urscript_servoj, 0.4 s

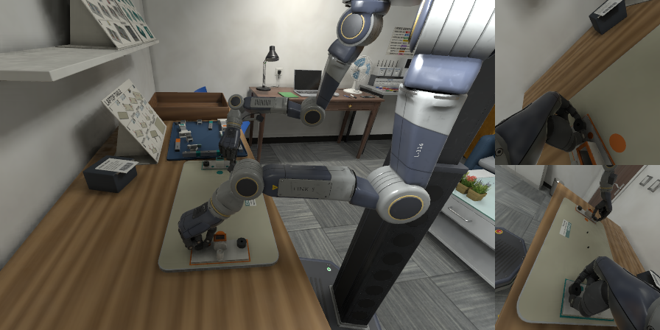R joints 39 23 -35 66 50 -87 -93, 448 -204 833, -1 -1 -100, 11 99 -1, 8, tips 14 31 124, 15 65 125, 7 44 65, -10 41 58, -21 40 53. L joints 62 -1 -59 89 -5 -52 7, 473 220 833, -1 0 -100, -99 -14 1, 9, tips 15 -30 124, 15 -64 125, 7 -44 65, -9 -41 58, -21 -41 52. Torso joints 710. Base. Camera 339 600 1298, 5 -86 -51, -99 -9 5
servoj([0.6870, 0.3975, -0.6183, 1.1553, 0.8661, -1.5154, -1.6313]) # right
rq_move(233) # right
set_thumb([0.014, 0.031, 0.124]) # right
set_index([0.015, 0.065, 0.125]) # right
set_middle([0.007, 0.044, 0.065]) # right
set_ring([-0.010, 0.041, 0.058]) # right
set_little([-0.021, 0.040, 0.053]) # right
servoj([1.0808, -0.0135, -1.0373, 1.5484, -0.0880, -0.9045, 0.1240]) # left
rq_move(231) # left
set_thumb([0.015, -0.030, 0.124]) # left
set_index([0.015, -0.064, 0.125]) # left
set_middle([0.007, -0.044, 0.065]) # left
set_ring([-0.009, -0.041, 0.058]) # left
set_little([-0.021, -0.041, 0.052]) # left
set_torso([0.710])
set_base([0.000, 0.000, 0.0000])

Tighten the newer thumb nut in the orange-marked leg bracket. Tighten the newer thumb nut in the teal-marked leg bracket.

servoj([0.7418, 0.1054, -0.5264, 1.4492, 0.6141, -1.2126, -1.1072]) # right
rq_move(255) # right
set_thumb([0.017, 0.046, 0.119]) # right
set_index([0.017, 0.050, 0.121]) # right
set_middle([0.007, 0.045, 0.062]) # right
set_ring([-0.011, 0.042, 0.056]) # right
set_little([-0.021, 0.041, 0.052]) # right
servoj([1.0934, 0.1829, -0.9804, 1.4274, 0.6001, -1.0496, -0.8049]) # left
rq_move(255) # left
set_thumb([0.016, -0.039, 0.122]) # left
set_index([0.017, -0.053, 0.122]) # left
set_middle([0.007, -0.045, 0.063]) # left
set_ring([-0.010, -0.042, 0.057]) # left
set_little([-0.021, -0.042, 0.051]) # left
set_base([0.000, 0.000, -0.0001])
